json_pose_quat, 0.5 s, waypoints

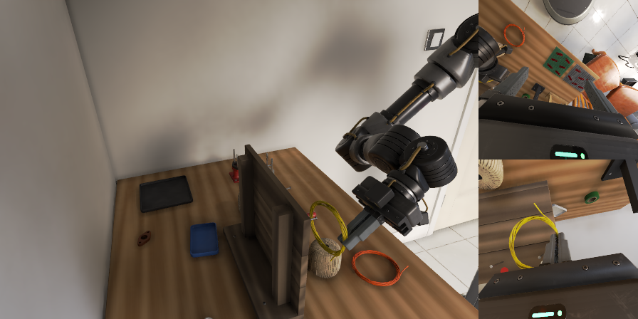R 612 -261 193, 77 -27 -58, 33 94 0, 3. L 457 -12 378, 0 0 -100, 0 100 0, 110. Base. Camera 1033 -63 597, -58 -67 -47, -74 67 -5
{"right": {"position": [0.612, -0.261, 0.193], "rotation": [0.453, 0.147, 0.876, -0.077], "gripper": 0.003}, "left": {"position": [0.457, -0.012, 0.378], "rotation": [0.001, 0.000, -1.000, 0.000], "gripper": 0.110}, "base": [0.000, 0.000, 0.000]}

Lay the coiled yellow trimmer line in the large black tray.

{"right": {"position": [0.494, -0.399, 0.174], "rotation": [0.333, -0.026, 0.905, -0.264], "gripper": 0.000}, "left": {"position": [0.457, -0.013, 0.378]}}
